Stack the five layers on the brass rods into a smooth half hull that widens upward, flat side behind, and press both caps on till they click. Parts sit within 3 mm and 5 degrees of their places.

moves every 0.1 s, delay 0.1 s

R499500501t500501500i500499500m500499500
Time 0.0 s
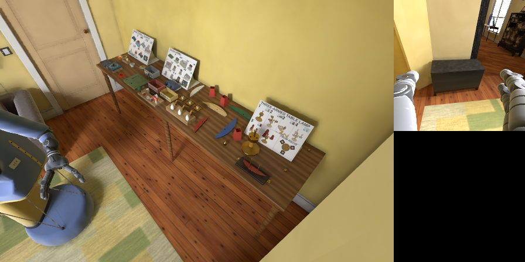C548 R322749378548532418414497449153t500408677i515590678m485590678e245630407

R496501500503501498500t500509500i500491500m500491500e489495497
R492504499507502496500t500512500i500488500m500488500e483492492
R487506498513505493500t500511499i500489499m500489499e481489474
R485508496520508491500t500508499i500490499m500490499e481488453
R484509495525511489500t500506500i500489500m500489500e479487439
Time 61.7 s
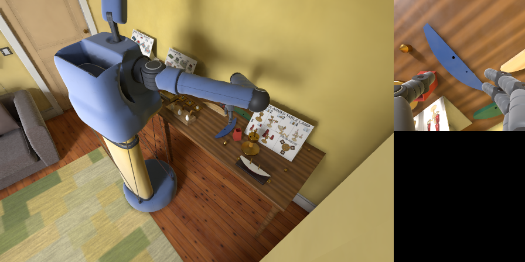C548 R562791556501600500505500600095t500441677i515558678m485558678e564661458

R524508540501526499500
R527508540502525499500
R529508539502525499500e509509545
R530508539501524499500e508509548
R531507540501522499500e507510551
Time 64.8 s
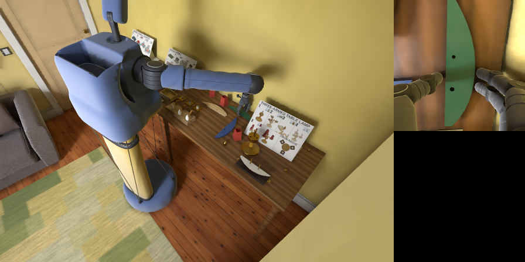C548 R598817599503600502576497565065t500456677i515542678m485543678e569674504

Rt500505500i500495500m500495500
Rt500505500
Rt500505500i500495500m500495500
Rt500505500i500495500m500495500
Rt500505500i500501500m500495500
Rt500503499i500498500m500498500
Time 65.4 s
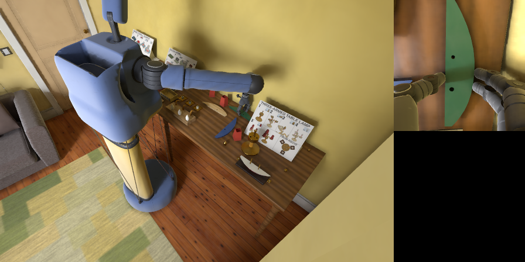C548 R598817599503600502576497565053t500463677i515538678m485537678e569674503

Rt500509498i500493499m500494499
Rt500515496i500488498m500489498
Rt500516496i500487497m500488497
Rt500517496i500486497m500487497
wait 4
R498498500
R498496500
R498493500
R498491499
R498488499
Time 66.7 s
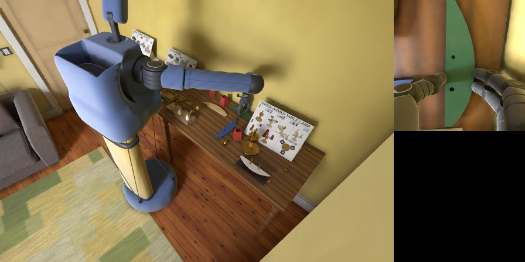C548 R598815599503600502576496565050t500464676i515536678m485536678e569673503

R498486499
R498485500
R497487500
R497492500
hold
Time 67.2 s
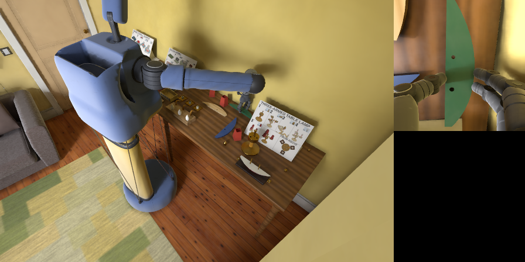C548 R598809599503600502576496565050t500464676i515536678m485536678e569670501

hold
hold
R498491500499496500500
R497480499499491500500
R494467497500486500500e501491507
R490460493499482500500
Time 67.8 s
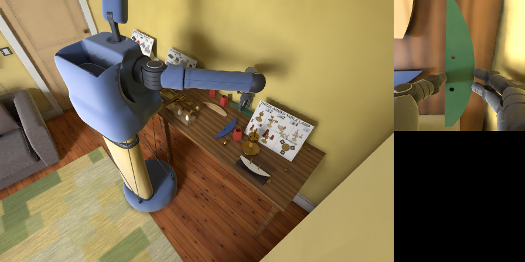C548 R598803598503600502570497572050t500464676i515536678m485536678e570666498

R483457486499478500500
R475460481499476500500
R468468474498476501500
R463477471498477501500
R460485469498477501500e497497480
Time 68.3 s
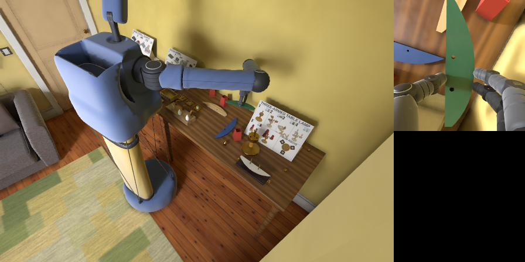C548 R587784589503600502536497593050t500464676i515536678m485536678e569658483

R458490467498476501500e497499479
R458492467498476501500e497501477
R457493466498476501500e496503476
R457493466498476501500e495505477
R458493466498476501500e494506476
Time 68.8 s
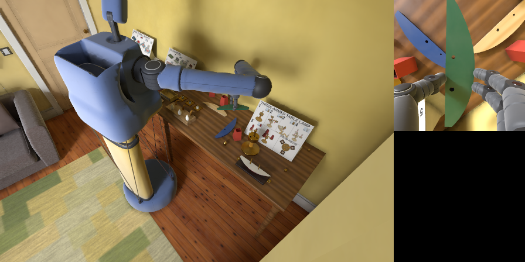C548 R567778572502600502493499600050t500464676i515536678m485536678e566656466

R459493465498476501500e493506474
R460493464499476501500e491505471
R462494462499477502500e489505467
R465495459498477502500e488505464
R470496456498476501500
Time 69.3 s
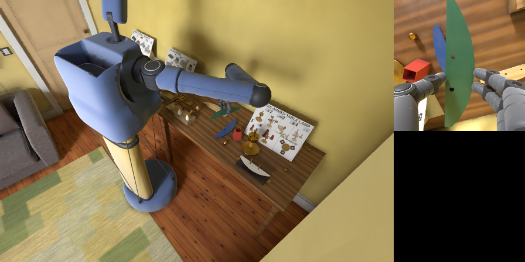C548 R548775553501600501453500588050t500464676i515536678m485536678e560657448

R474496454499476501500
R479498451499476501500
R485499449499477501500
R491501449499477501500
R497502449499476501500
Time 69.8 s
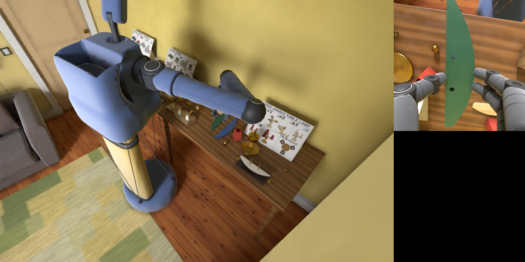C548 R538774527500600501420500560050t500464676i515536678m485536678e546662421

R504503450499476500500e462511451
R509504450499476500500e462510456
R513505452499477500500e464509462
R516506453499476501500e467507468
R520506455499476500500e471506474
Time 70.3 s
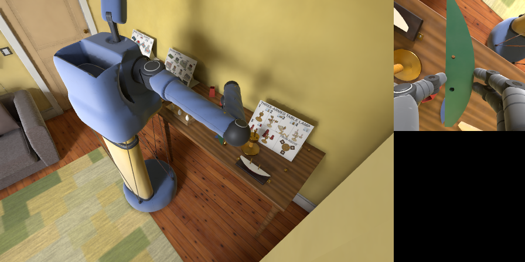C548 R543776501499600500402499521050t500464676i515536678m485536678e524668395

R523506456499476500500e476503480
R525507457499476500500e481501485
R525507458500476500500e483499487
R525507457500476500500e486500490
R525506457500477500500e490500493
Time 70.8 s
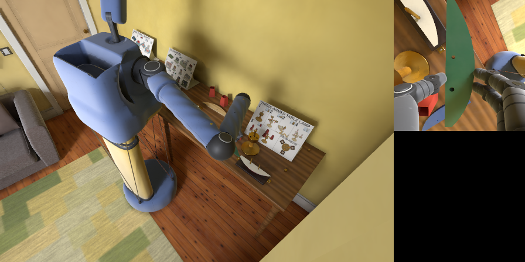C548 R557780477498600499403498477050t500464676i515536678m485536678e508669382

R525507457500477500500e494500496
R524508457500476499500e498498499
R523507459500477499500e502496501
R521506462499479500500e508495504
R516506472499484500500e517488509
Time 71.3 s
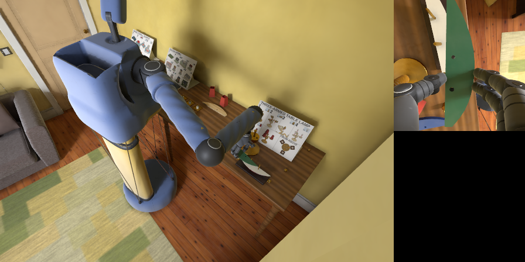C548 R571784455498600498420497440050t500464676i515536678m485536678e499668377

R510507484500489499500e522482512
R503505494500494499500
hold
hold
hold
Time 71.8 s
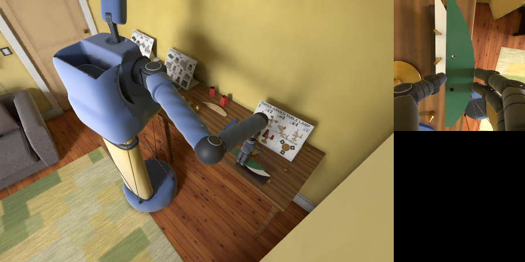C548 R575786448498600498430497429050t500464676i515536678m485536678e500662377

R509501499e529493517
R521502498e538488523
R529504498
R530503498500500500500
R521502498
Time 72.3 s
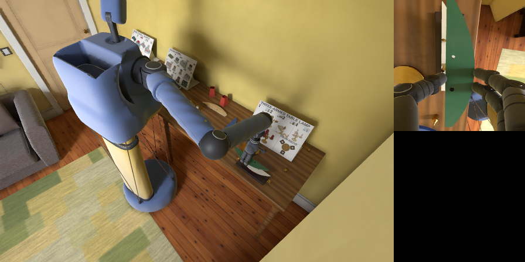C548 R585787448498600498429497429050t500464676i515536678m485536678e507658382

R512500499
R503500499
hold
hold
R498500502
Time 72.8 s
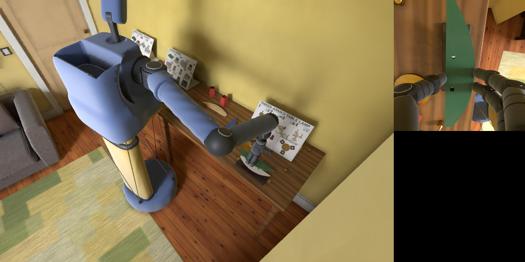C548 R590787447498600498430497429050t500464676i515536678m485536678e509658383

hold
R498500501
hold
R497501500
R498502501
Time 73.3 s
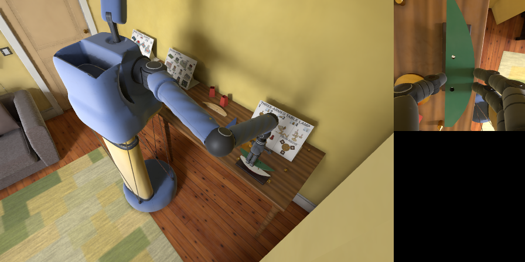C548 R590788447498600497430497429050t500464676i515536678m485536678e509658383

R498503501
R498504501
R497505500
R497505500
R497504501
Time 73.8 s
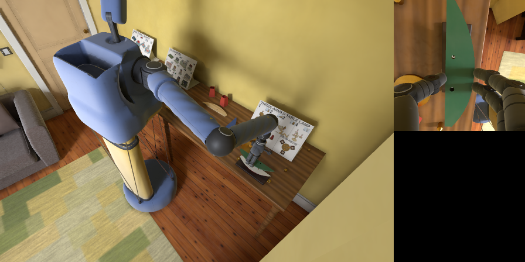C548 R590790447498600497430497429050t500464676i515536678m485536678e510658384

R497503501
hold
hold
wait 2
R497510501t500512497i500490498m500490498e524506518
R498521501t500504499i500497499m500497499e528508521
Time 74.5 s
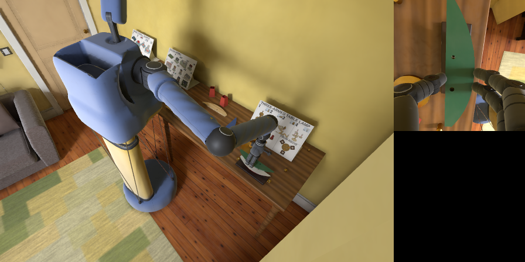C548 R590791447498600497430497429050t500464676i515536678m485536678e511658384

R498527501t500501500i500499500m500499500e531508523
R497526501t500501500i500499500m500499500e531508523
R497520500t500503500i500497500m500496500
R497512500t500509498i500493499m500492499
R497506500t500514497i500489498m500489498
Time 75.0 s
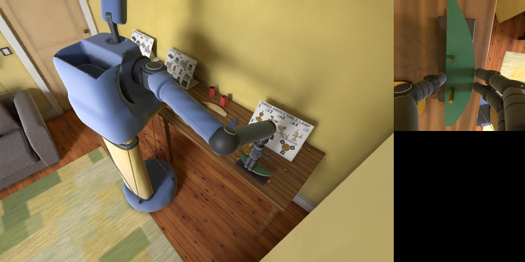C548 R590802447498600497430497429052t500463677i515538678m485537678e515660387

Ri500489498
Rt500510497i500491498m500491498
Rt500508498i500493498m500493498
Rt500505499i500496499m500495499
Rt500502500i500499500m500499500
Rt500499500i500501500m500501500
Rt500498500i500502500m500502500
